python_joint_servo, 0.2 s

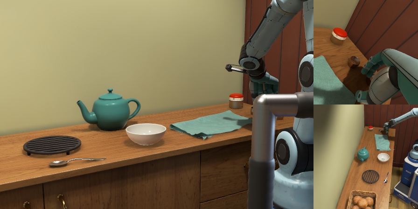R joints -14 -20 27 122 -66 36 98, 734 16 61, 13 -9 -99, 83 -54 16, 45, tips 18 24 148, 28 87 149, 7 87 149, -12 48 79, -26 46 71. Camera -921 398 433, 98 1 -22, 1 -100 -1
arm.servo_j([-0.250, -0.341, 0.465, 2.125, -1.153, 0.621, 1.718])
arm.gripper.move(0.045)
arm.move_thumb(0.018, 0.024, 0.148)
arm.move_index(0.028, 0.087, 0.149)
arm.move_middle(0.007, 0.087, 0.149)
arm.move_ring(-0.012, 0.048, 0.079)
arm.move_little(-0.026, 0.046, 0.071)

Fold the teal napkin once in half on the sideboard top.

arm.servo_j([-0.261, -0.344, 0.443, 2.125, -1.117, 0.639, 1.682])
arm.move_thumb(0.019, 0.024, 0.148)
arm.move_index(0.029, 0.087, 0.149)
arm.move_little(-0.025, 0.046, 0.071)
